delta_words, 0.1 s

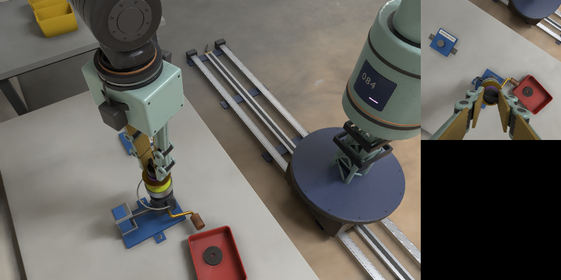R -111 562 366, 0 100 0, 82 0 -58, 31. Camera 1582, 0 80 60, 100 0 0

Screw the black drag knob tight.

R left 1 near 1 cw 22 close 30
